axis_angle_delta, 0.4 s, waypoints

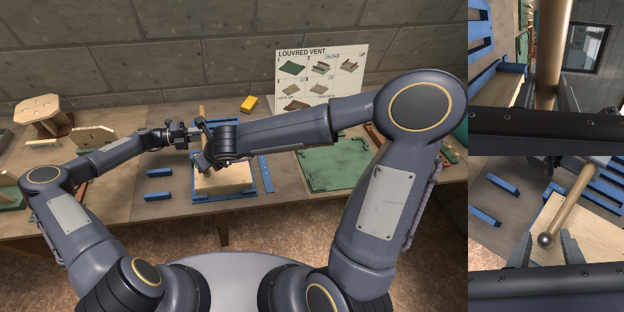R 428 94 162, 39 36 -85, 68 -73 0, 40. L 576 106 129, 13 -99 0, 0 0 100, 28. Base. Head 0 53. Camera 48 1 701, 60 0 -80, 0 -100 0

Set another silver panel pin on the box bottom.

right position: -1.3 -3.4 3.0; gripper: 1.0
left position: 0.0 0.0 0.8; rotation: -0.02 0.99 0.11 0.1; gripper: 0.0
base: 0.0 0.0 0.0
